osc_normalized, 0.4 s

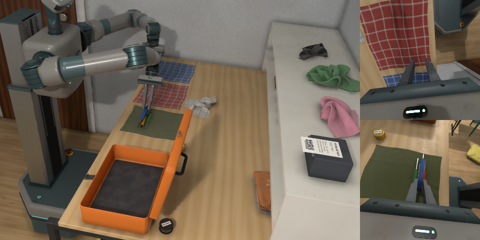R 489 38 55, 0 -57 -82, -100 0 -1, 17. L 438 364 97, 0 -1 -100, -100 0 0, 36. Base. Camera 875 -1472 1068, -11 81 -57, 98 18 6

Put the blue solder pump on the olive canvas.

[-0.021, 0.011, -0.092, -0.002, 0.013, 0.001, 1.00, 0.000, 0.000, 0.000, 0.000, 0.000, 0.000, 0.44, 0.000, 0.000, 0.000]
